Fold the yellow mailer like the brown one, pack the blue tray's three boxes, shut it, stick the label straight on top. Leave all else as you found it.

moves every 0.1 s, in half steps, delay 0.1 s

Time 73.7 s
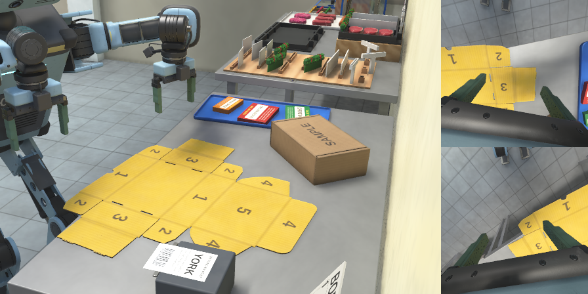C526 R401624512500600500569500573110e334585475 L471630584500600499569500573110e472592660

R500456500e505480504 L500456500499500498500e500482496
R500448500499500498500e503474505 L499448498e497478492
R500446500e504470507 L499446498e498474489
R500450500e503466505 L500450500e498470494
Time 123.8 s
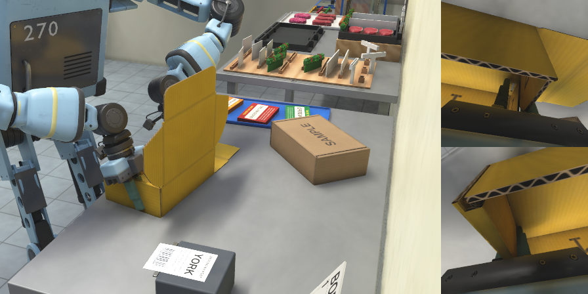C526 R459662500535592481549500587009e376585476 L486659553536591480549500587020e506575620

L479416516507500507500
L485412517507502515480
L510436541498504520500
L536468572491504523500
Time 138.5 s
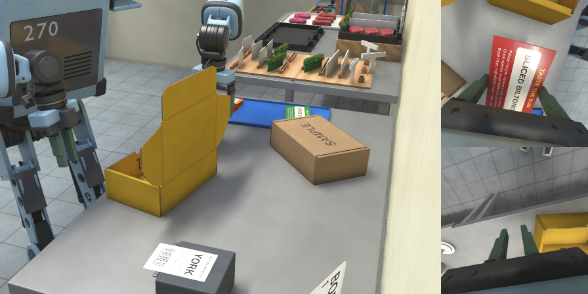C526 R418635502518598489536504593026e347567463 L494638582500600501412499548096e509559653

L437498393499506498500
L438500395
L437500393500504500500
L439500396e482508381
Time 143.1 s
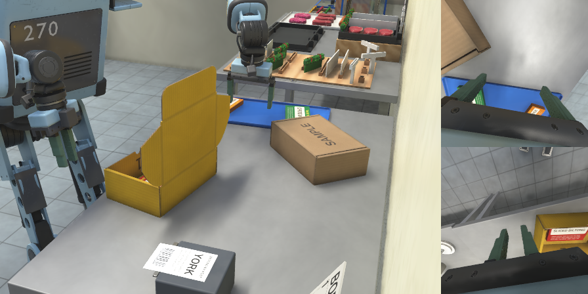C526 R418635502518598489536504593026e347567463 L532637609501600509404499527109e504556671

L613502573505486497500
L613500570505486497500
L612500569503486498500e513502468
L604502564503486498500
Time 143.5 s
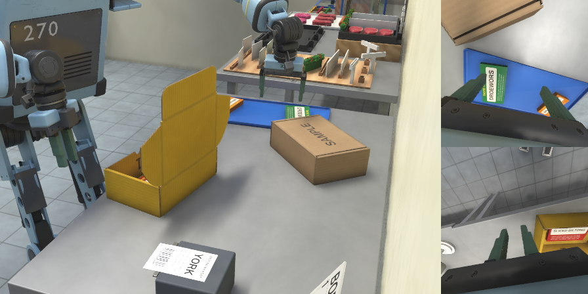C526 R418635502518598489536504593026e347567463 L557638625501599512401499516109e505557668

L568500540503492498500
L523502514
hold
hold
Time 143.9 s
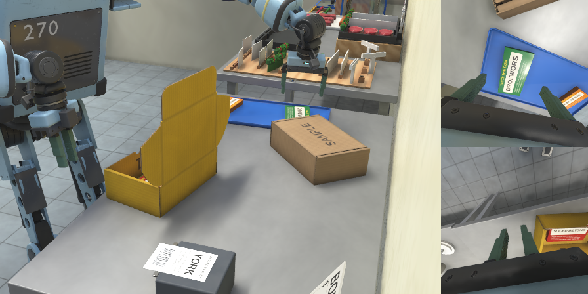C526 R418635502518598489536504593026e347567463 L568638633501599514401499511109e506558664

hold
hold
L501500497
L501500497
hold
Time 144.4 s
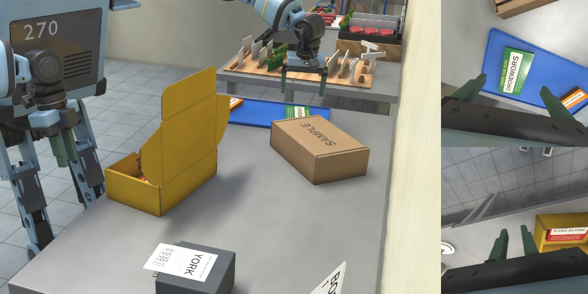C526 R418635502518598489536504593026e347567463 L568638633501599514401500511109e506558664

hold
L501532516500500500491
L503564534
L503578543
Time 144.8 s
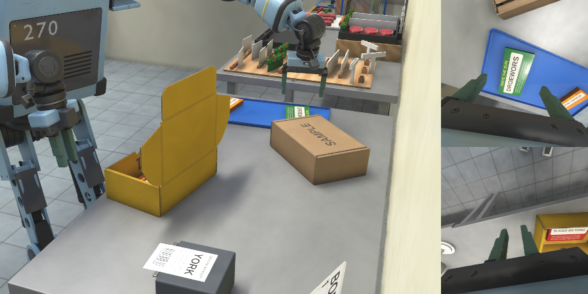C526 R418635502518598489536504593026e347567463 L568642635501599514401499511100e506561664

L504572536
L502558522
L500544507
L500536500
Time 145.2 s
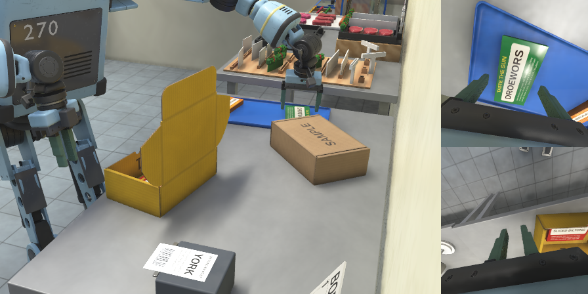C526 R418635502518598489536504593026e347567463 L569657641501599514401499511100e506567661

L499530498
L500518500
hold
hold
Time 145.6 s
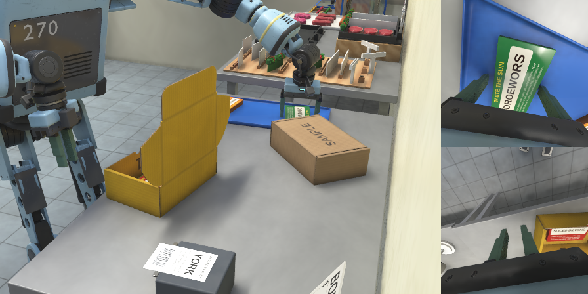C526 R418635502518598489536504593026e347567463 L569662641501599514401500511100e506570659

L500500500500498500484
hold
L500500500500500500500
hold
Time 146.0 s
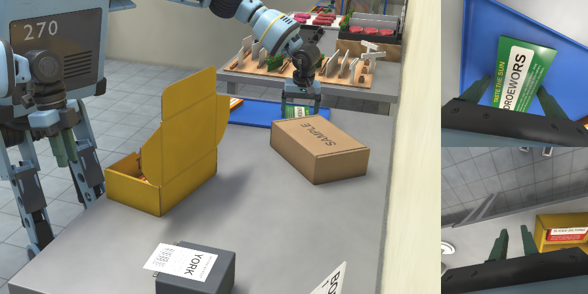C526 R418635502518598489536504593026e347567463 L569662641501599514401500510084e506570659

hold
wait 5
L500500500500500500497
hold
L500500500500500500497
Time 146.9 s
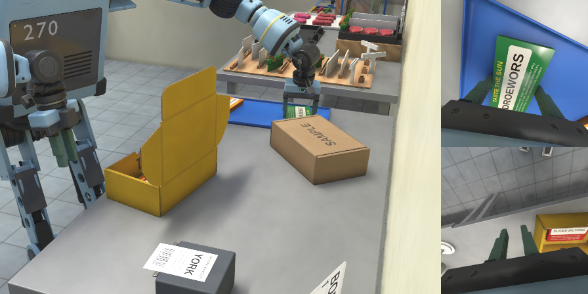C526 R418635502518598489536504593026e347567463 L569662641501599514401500511081e506570659

hold
L500478500
L500438500
L499410498
L492404495
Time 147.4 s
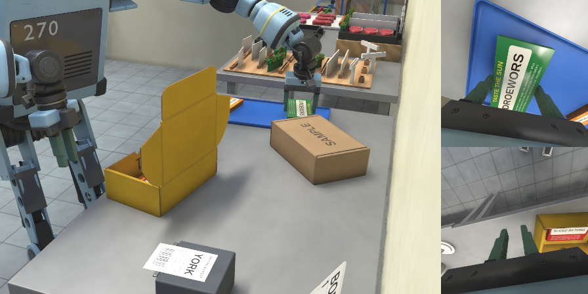C526 R418635502518598489536504593026e347567463 L569651641501599514401500511081e505564664

L470420479500502500500
L438446454500508500500
L413470434500512500500e488476534
L401488425500512500500e493484519
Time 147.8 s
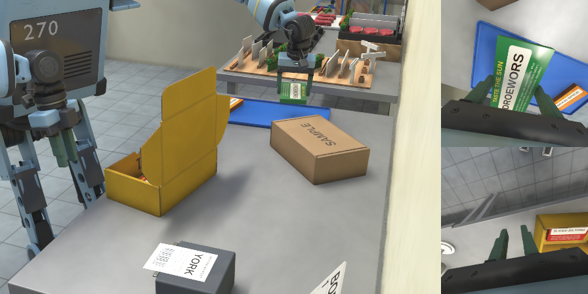C526 R418635502518598489536504593026e347567463 L557638632503599514401500516081e502557674

L396498421501514502500
L396500421501514502500
L395502420499512503500
L395500420498512501500
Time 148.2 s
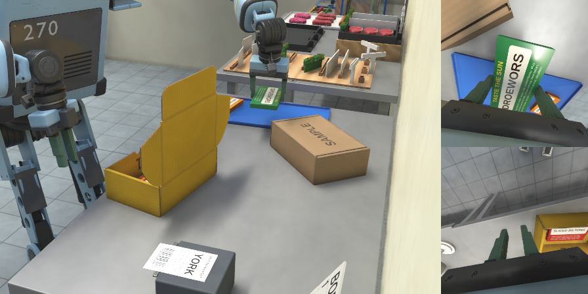C526 R418635502518598489536504593026e347567463 L534638615504599514403500525081e503557673

L396500421500514500500e517500463
L396500421500514500500e522500448
L399498422500512500500e523504438
L400498421500512500500e521508425
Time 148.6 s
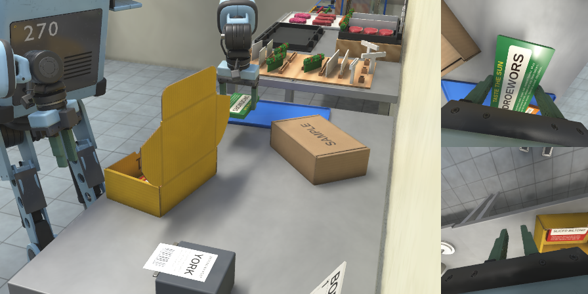C526 R418635502518598489536504593026e347567463 L511638597505599513406500535081e507557663

L404500416498514501500e519510410
L411500407499514503500e516512395
L420500399501514502500e511512382
L428500394500512500500e501512374
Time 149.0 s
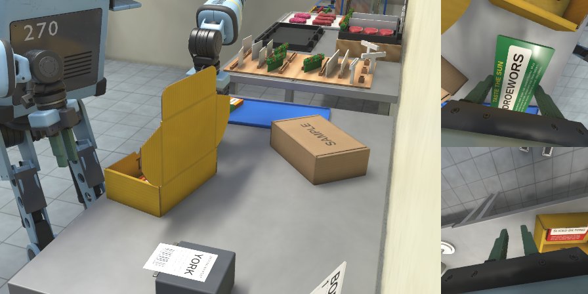C526 R418635502518598489536504593026e347567463 L494638580506599513410500543081e510559647

L433498391499512498500
R500500500 L436500391500510500500
L437498393500508500500
L439498396
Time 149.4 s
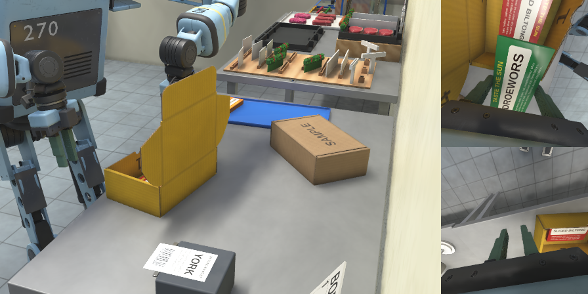C526 R418635502518598489536504593026e347567463 L477638554507599513414500551081e506563613

L441500400
L441500400497500499500e449506400
L455498422
L478498462
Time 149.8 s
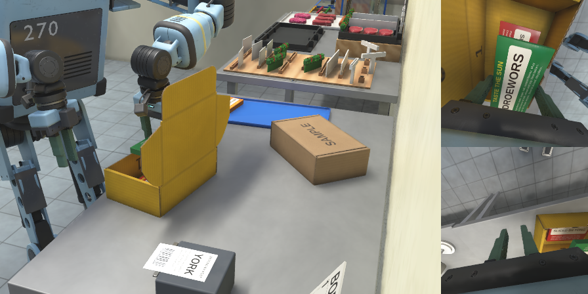C526 R418635502518598489536504593026e347567463 L465638533507599513414500551081e496564592

hold
hold
hold
hold
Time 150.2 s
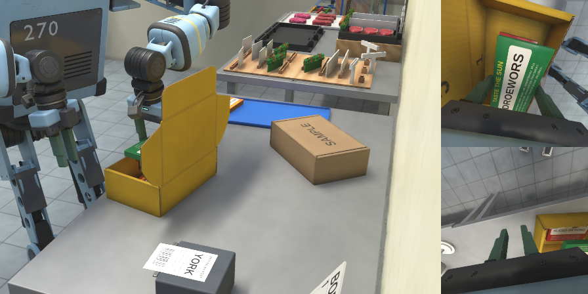C526 R418635502518598489536504593026e347567463 L464638532507599512414500551081e496565591

L503532498
L510564496
L510578496
L508572495
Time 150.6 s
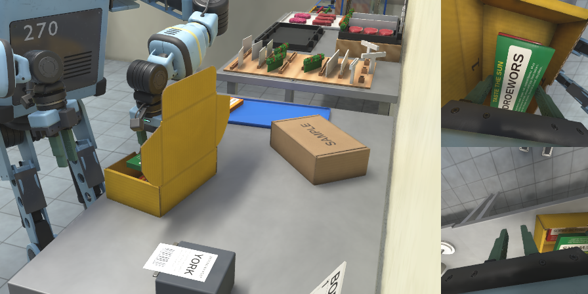C526 R418635502518598489536504593026e347567463 L466649531507599512414500551081e494571591

L505558497
L502538499
L500520500
L500508500500500500513
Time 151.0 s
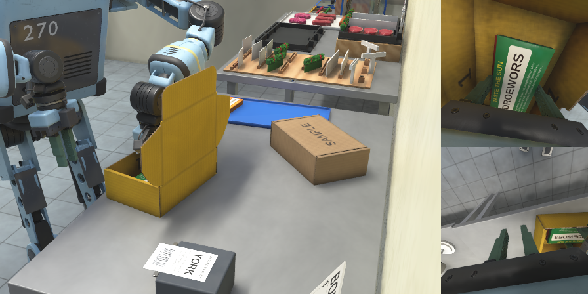C526 R418635502518598489536504593026e347567463 L467659531507599512414500551081e492576590

hold
hold
hold
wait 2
L498454501
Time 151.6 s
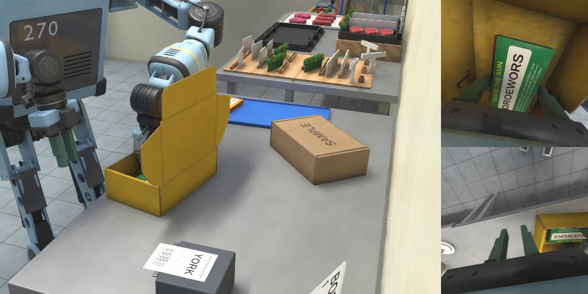C526 R418635502518598489536504593026e347567463 L467659531507599512414500551094e491576590

L499410506
L505396516
L512412535500500500496
L537446569
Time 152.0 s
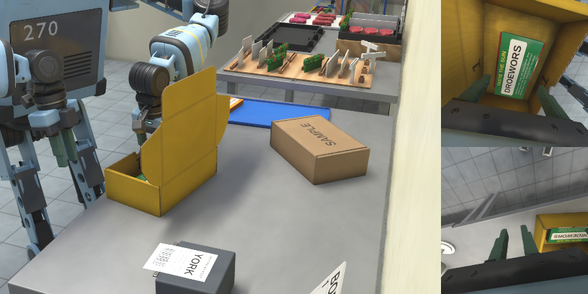C526 R418635502518598489536503593026e347567463 L467641534507599512414500551092e498565595

L557482601503500501500
L565500618501500502500e550482617
L565500618
L563500619499498503500
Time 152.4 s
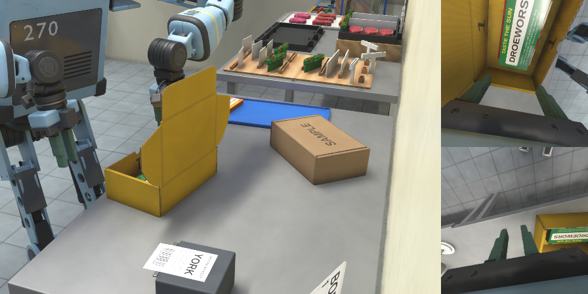C526 R418635502518598489536504593026e347567463 L479637555507599511414501551090e508561619

L564500616498498504500
L559500616498498504500
L554500619498498504500
L545500623497496502500
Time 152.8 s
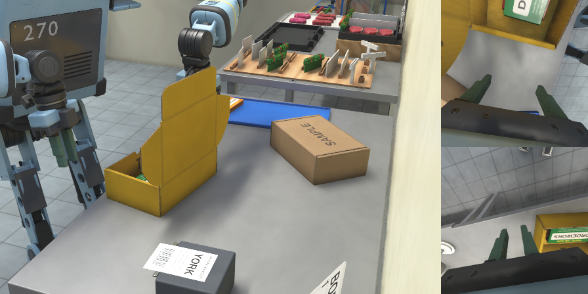C526 R418635502518598489536503593026e347567463 L491637578506599509414500550090e510560643

L535500627495496503500
L527500629496498505500
L525500629498498504500
L522500628497498502500
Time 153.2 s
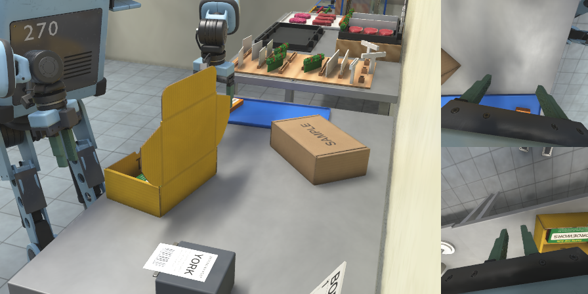C526 R418635502518598489536503593026e347567463 L500637609503600506413500549090e498557682

L522502628495496503500
L522502628495496503500e403488604
L522500628497498502500e398492586
L522500628497498502500e398494571
